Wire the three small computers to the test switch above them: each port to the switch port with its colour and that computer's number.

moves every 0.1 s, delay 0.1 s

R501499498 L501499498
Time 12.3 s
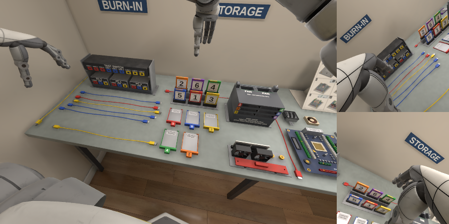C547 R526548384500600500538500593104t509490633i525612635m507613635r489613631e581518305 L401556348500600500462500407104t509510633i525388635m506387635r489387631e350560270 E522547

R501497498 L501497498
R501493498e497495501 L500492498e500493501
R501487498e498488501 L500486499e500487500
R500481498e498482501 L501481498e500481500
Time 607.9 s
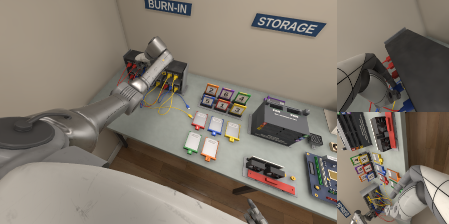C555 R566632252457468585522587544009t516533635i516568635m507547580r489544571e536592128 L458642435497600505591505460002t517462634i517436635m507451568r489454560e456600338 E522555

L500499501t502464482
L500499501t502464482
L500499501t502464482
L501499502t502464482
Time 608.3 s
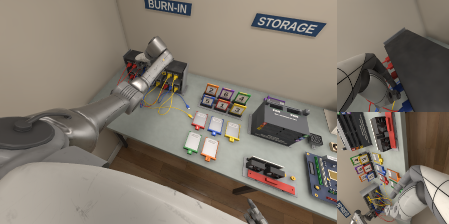C555 R566632252457468585522587544009t516533635i516568635m507547580r489544571e536592128 L458642436497600505591505460002t517462634i517436635m507451568r489454560e456600339 E522555

L502499503t502464482
L502499503t502464482
L502499504t502464482
L503500505t502464482
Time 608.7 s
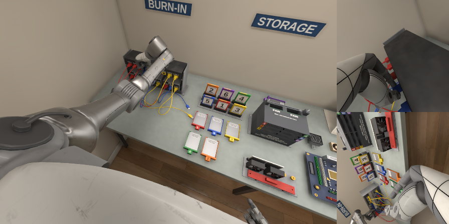C555 R566632252457468585522587544009t516533635i516568635m507547580r489544571e536592128 L459642437497600505591505460002t516462634i517436635m507451568r489454560e457598340 E522555

L504500506t502463482
L504500506t502463482
L504500507t502463482
L505500508t502463482
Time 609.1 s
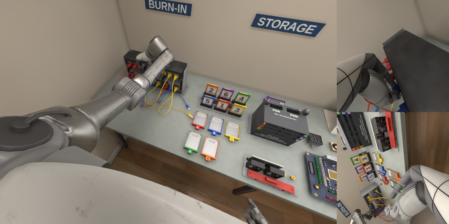C555 R566632252457468585522587544009t516533635i516568635m507547580r489544571e537592129 L459642439497600505592505460002t516462634i517436635m507451568r489454560e459596342 E522555

Lt505463481i508537480
L503500505t505463481
Lt505463481
Lt505463481
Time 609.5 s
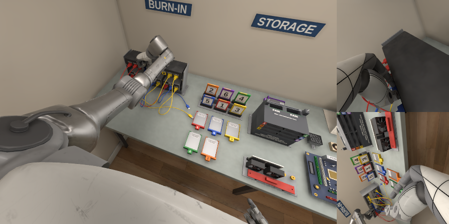C555 R566632252457468585522587544009t516533635i516568635m507547580r489544571e537592129 L459642440497600505592505460002t516462634i517436635m507451568r489454560e460595343 E522555

L503500504t503471488i505529487
L502500501t501490497i502510497
L501500499t500501500i499500500
L500500499i499500500
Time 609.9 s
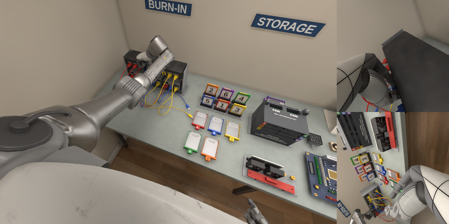C555 R566632252457468585522587544009t516533635i516568635m507547580r489544571e537592129 L459642439497600505592505460003t516462634i518435636m507451568r489454560e459596342 E522555

Lt500501500
L499497498t500501500i500500499
L499494496t500503500i500498499
L498492495t499504500i500497499
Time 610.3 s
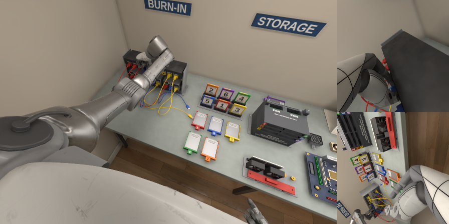C555 R566632252457469585522587543009t516533635i516568635m507547580r489544571e536592128 L459642438497600505591505460006t516464634i516433636m507451568r489454560e458597340 E522555

L497490494
L497487493i500499500m500500502r500501504
L498485490t500501500m500501508r500503506
L506486483500504500500m500501505r500503507
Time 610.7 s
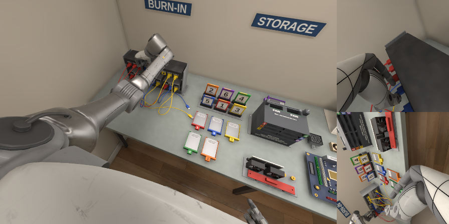C555 R566632252457468585522587544009t516533635i516568635m507547580r489544571e536592128 L458638436497600506591505460011t516468634i516430635m507452568r489454561e456599339 E522555

L514489475500508500500m500503505r500501506e489522484
L520492471500513499500m500502504r500500505e488525481
L523495471500517499500e490524479
L526498473500519499500r500500502e492521479
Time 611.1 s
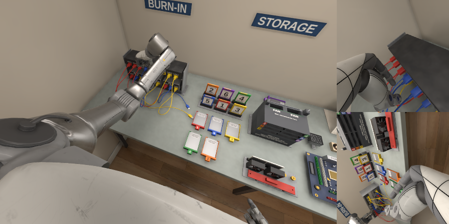C555 R566632252457468585522587544009t516533635i516568635m507547580r489544571e536592128 L464633427499600507586505449010t515468634i517430635m507455576r489457569e451607333 E522555

L528501474500519499500m499499502
L528503475500519499500
L528504477500519499500
L528505477500519499500m500499502
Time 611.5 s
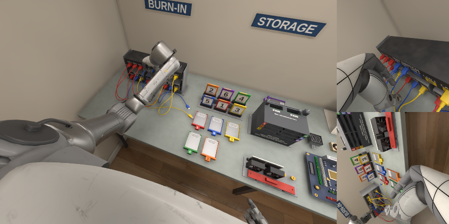C555 R566632252457468585522587544009t516533635i516568635m507547580r489544571e536592128 L475633416501600507568504427010t515468634i517430635m507454578r489457571e448617324 E522555

L528505477500519498500
L528505477499519498500e494510487
L529505477499519499500e493508489
L528505478500519499500
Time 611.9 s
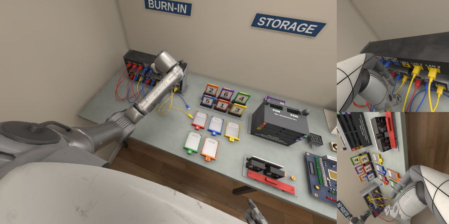C555 R566632252457468585522587544009t516533635i516568635m507547580r489544571e536592128 L488636406505600506544504410010t515468634i517430635m507453580r489457571e446622317 E522555

L528505478500519498500
L528505477499519498500
L527504477499519498500
L527505478499519498500
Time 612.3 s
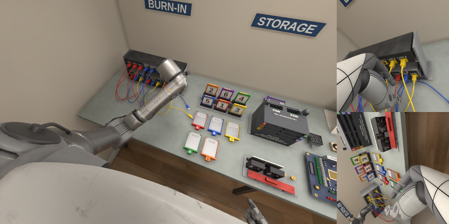C555 R566632252457468585522587544009t516533635i516568635m507547580r489544571e536592128 L501638396508600504516503401011t515468634i517430635m507453580r489457571e445626312 E522555

L528505478499519499500
L528505478499519499500e497502497
L528506478499519498500e496501498
L526509479499518498500e496502498
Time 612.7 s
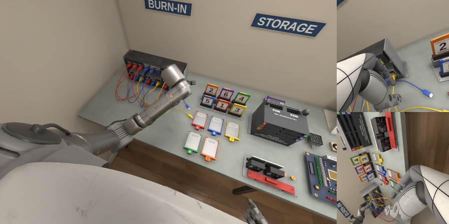C555 R566632252457468585522587544009t516533635i516568635m507547580r489544571e536592128 L514641387510600500487502401011t515468634i517430635m507453580r489457571e444627310 E522555

L524513480499518499500
L520521483499519499500
L516528487499519498500
L509533492499519498500
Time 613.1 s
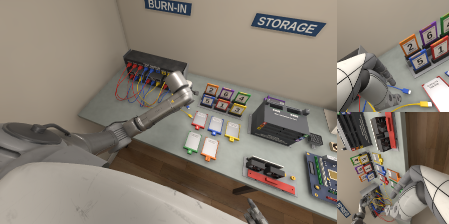C555 R566632252457468585522587544009t516533635i516568635m507547580r489544571e536592128 L525647378510599496459501409011t515468634i517430635m507453580r489457571e442628309 E522555

L503535497499519499500
L500535500499518499500
L499534501499517499500
L498530501499512499500
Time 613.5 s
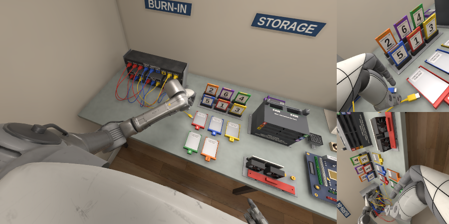C555 R566632252457468585522587544009t516533635i516568635m507547580r489544571e536592128 L528662376509599492435500424011t515468634i517430635m507453580r489457571e437627310 E522555

L498524500500506499500
L498514499500502499500
L499504500
L499500500500500500500
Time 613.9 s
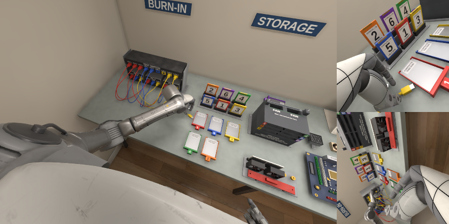C555 R566632252457468585522587544009t516533635i516568635m507547580r489544571e536592128 L528673375509599490426500433011t515468634i517430635m507453580r489457571e435626311 E522555

L499499500
L500500499
L504504496
L507508492
L505510493
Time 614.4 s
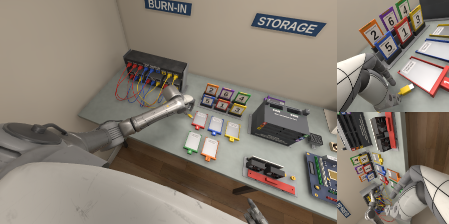C555 R566632252457468585522587544009t516533635i516568635m507547580r489544571e536592128 L529674375509599490426500433011t515468634i517430635m507453580r489457571e436626310 E522555

L502510496
L500507498
L500504499
hold
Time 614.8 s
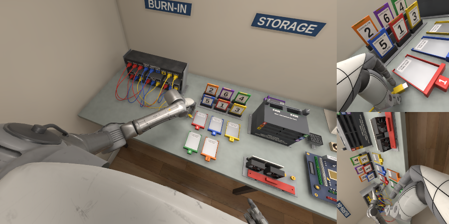C555 R566632252457468585522587544009t516533635i516568635m507547580r489544571e536592128 L530678374509599490426500433011t515468634i517430635m507453580r489457571e437628309 E522555

hold
Lt500499500
Lt501495500i500504500
hold
Li500504500
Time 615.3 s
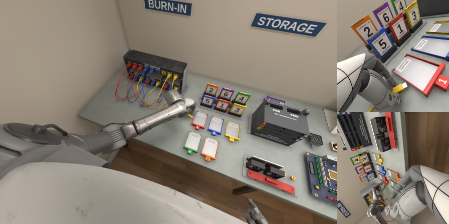C555 R566632252457468585522587544009t516533635i516568635m507547580r489544571e536592128 L531679374509599490426500433007t516466634i517432635m507453580r489457571e438628309 E522555

Lt500496500i500504500
Lt500496500i500504500
Lt500498500i499500500
Lt501487495i502513495m500500499r500500499
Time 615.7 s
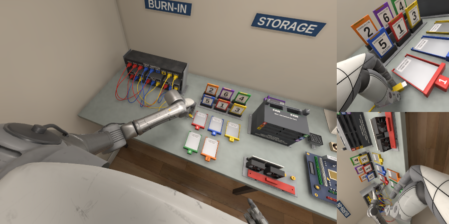C555 R566632252457468585522587544009t516533635i516568635m507547580r489544571e536592128 L531679374509599490426500433003t516463635i517434636m507453580r489457571e438628309 E522555

Lt503473488i505527488m500500497r500500497
Lt504464481i507536480m500500496
Lt504465482i507535481r500500497
Lt504466483m500500497r500500497
